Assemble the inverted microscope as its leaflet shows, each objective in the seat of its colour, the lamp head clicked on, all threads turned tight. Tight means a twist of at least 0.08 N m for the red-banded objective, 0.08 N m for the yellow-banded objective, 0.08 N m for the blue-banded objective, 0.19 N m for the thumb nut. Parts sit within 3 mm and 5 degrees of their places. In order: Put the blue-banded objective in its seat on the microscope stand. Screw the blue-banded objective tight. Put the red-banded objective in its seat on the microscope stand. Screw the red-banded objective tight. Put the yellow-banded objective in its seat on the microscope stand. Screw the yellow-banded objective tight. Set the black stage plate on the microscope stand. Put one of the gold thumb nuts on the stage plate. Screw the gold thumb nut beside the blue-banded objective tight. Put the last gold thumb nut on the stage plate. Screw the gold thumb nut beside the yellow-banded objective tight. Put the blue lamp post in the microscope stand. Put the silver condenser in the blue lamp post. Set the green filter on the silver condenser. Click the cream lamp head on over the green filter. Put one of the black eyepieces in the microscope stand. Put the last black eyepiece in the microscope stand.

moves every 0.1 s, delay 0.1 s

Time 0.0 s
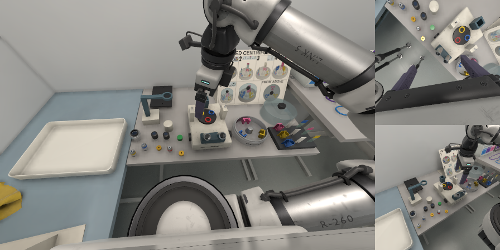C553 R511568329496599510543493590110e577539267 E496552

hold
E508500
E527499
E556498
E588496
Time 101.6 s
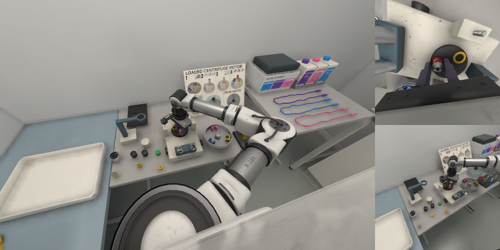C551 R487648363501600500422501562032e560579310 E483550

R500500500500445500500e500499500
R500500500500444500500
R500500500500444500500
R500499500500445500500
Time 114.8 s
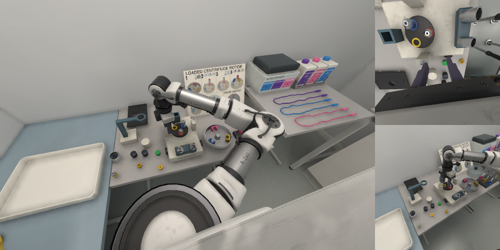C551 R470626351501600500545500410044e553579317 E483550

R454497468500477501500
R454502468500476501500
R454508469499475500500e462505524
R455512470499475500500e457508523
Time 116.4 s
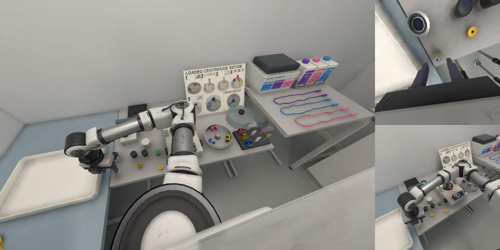C551 R407652309500600500600500506044e492590340 E483550

hold
hold
R500506500
R500512500500499500500
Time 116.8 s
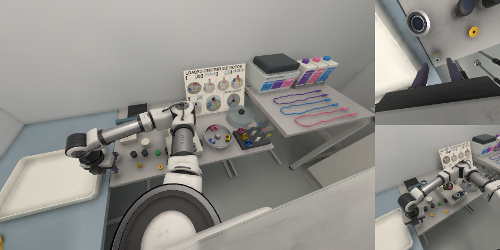C551 R407652309500600500600500506044e493590340 E483550

R499517500
R499520500
R500519500
R500514500
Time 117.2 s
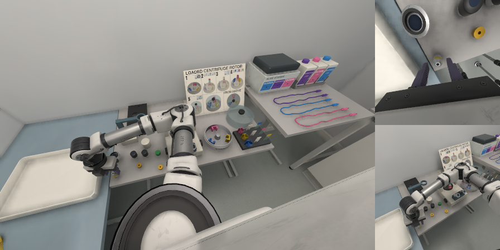C551 R407660309500600500600500507044e492594340 E483550

R500510500
R500507500
hold
hold
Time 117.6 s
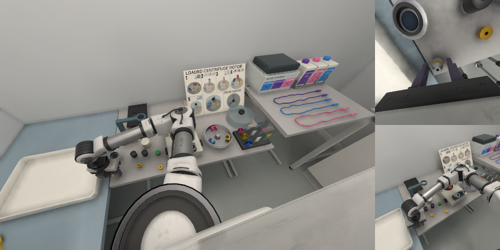C551 R407664309500600500600500507044e492595339 E483550

hold
R500500500500500500460
R500500500500500500460
R500500500500500500460
hold
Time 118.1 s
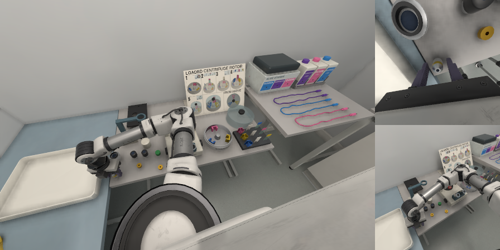C551 R407664309500600500600500507042e492595339 E483550

R500500500500500500465
hold
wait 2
R500495500
R501487501500498500500
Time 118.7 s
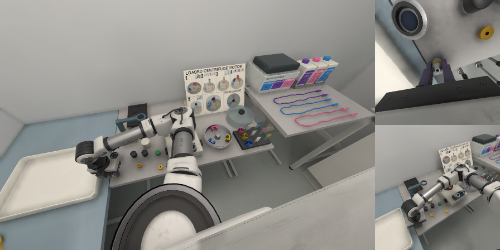C551 R407664309500600500600500507022e492595340 E483550

R506475506500494500500
R514463513500488500500
R523458520500484500500
R529462526500482500500
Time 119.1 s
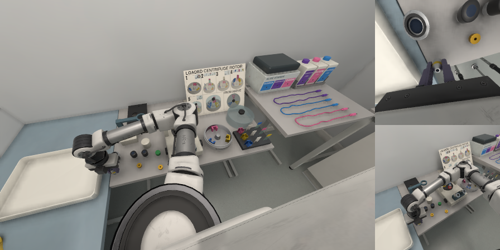C551 R411651313500600500598500520022e500586341 E483550

R533468530500480500500
R535472532500478499500e541486492
R536475533500477499500e541487490
R537477534500477500500
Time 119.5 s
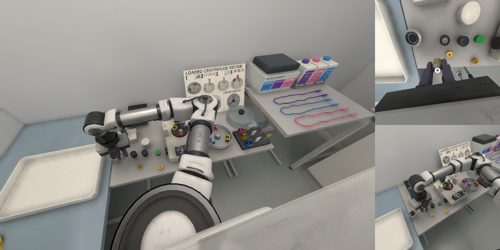C551 R424640324500600500589500545022e513581339 E483550

R538478534500476500500
R538478534500475500500
R538480533500475500500
R539482534501475500500
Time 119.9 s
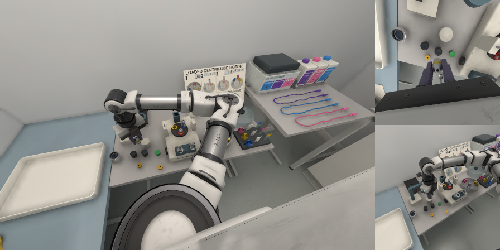C551 R440629339500600499568501573022e531575333 E483550

R541485535501475500500
R541489535501476500500
R541496536500477500500
R540504537500477499500
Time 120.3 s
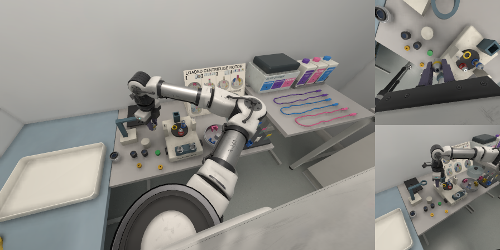C551 R460622356499600500534500594022e546573323 E483550

R537515535501478500500
R532527531501480500500
R524535524501483500500
R513538514500486500500
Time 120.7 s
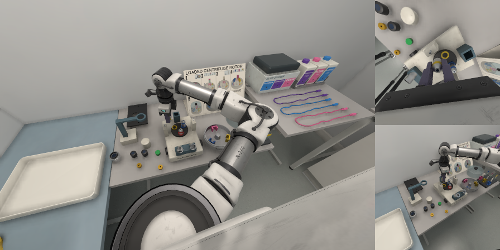C551 R474629369500600500506500600022e550576320 E483550

R506532506500490500500
R501521502
R500511501501499500500
hold
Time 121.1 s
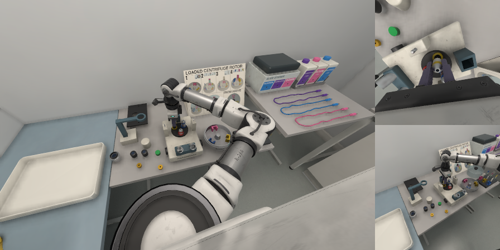C551 R477643373500600500491500600022e551583319 E483550

hold
hold
hold
R500502500
R500505500500500499500
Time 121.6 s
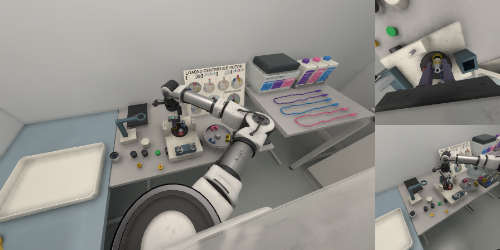C551 R477643373500600500491500600022e551583319 E483550

R500506500
R499505500e498505501
R500505500e499506500
R500505499
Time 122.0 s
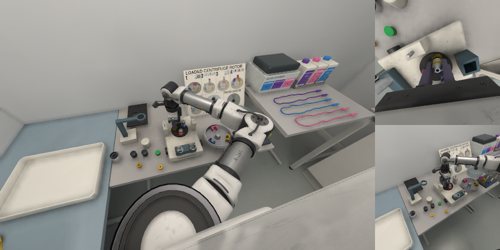C551 R477646373501600500491500600022e550585319 E483550

hold
R501502500500503499500
R501502500500521499500
R501502500500542500500
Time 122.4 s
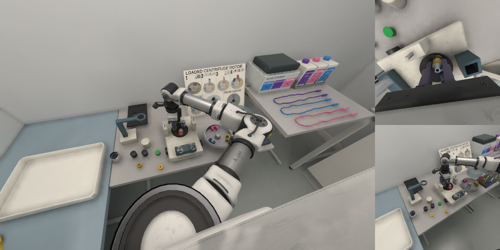C551 R477647373500600500493500600022e550585319 E483550

R501502500500551500500e501508498
R501502500500553499500
R501502500500554500500
R501502500500554500500e499509499
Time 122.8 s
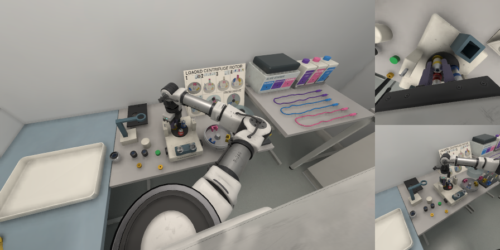C551 R477646373500600500565500576022e550588319 E483550

R501502500499553500500
R501502500499553500500
R501502499500554500500
R501502499500554500500e499511498
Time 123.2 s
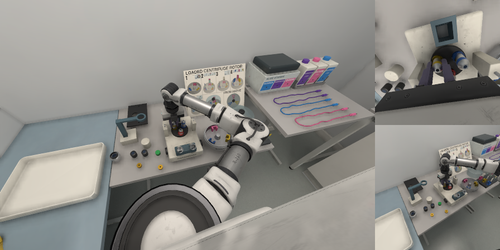C551 R477647373501600500600499508022e550591318 E483550

R501502500499553500500
R501502500499553500500
R501502500500554500500
R501502500500554500500e497515498
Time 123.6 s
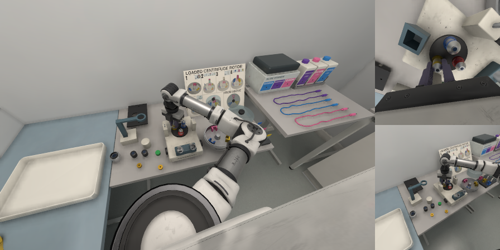C551 R477647373501600500582499443022e549594318 E483550

R501502500500553501500
R501502500500553501500
R501502500500554500500
R501502500500550500500
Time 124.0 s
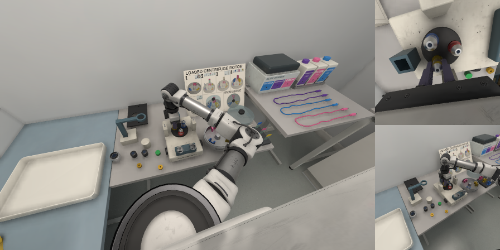C551 R477647373501600500517500401022e548600317 E483550

R501502500500532500500
hold
hold
hold
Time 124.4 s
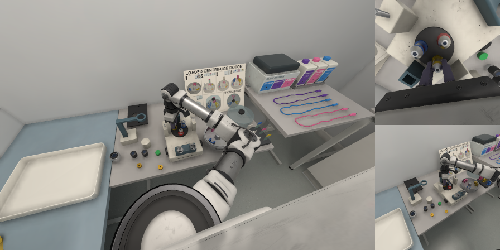C551 R477647373501600500470500405022e547602317 E483550

R500500500
hold
hold
hold
R500500500500500500510
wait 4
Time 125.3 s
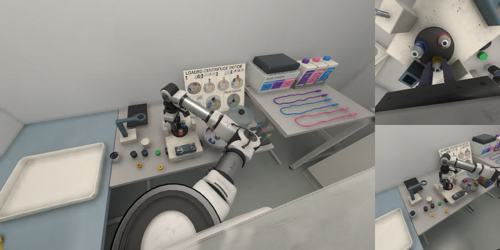C551 R477647373501600500470500405029e547602317 E483550

hold
R500501500500492500500
R501501500500471500500
R501501500500453500500
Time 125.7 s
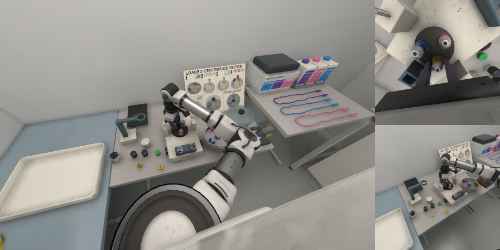C551 R477647373501600500480500402032e548601317 E483550

R500501500500445500500
R500500500500444500500
R500500501500445500500
R500500500500445500500
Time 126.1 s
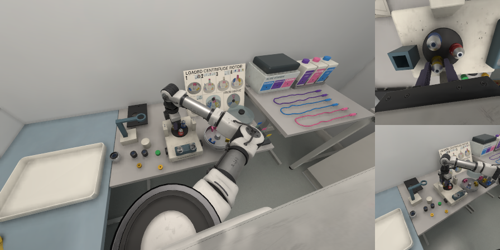C551 R478647373501600500557500418032e549596318 E483550

R500500500500445500500e501493501
R500499500500445500500
R500500500500445500500
R500500500500444500500
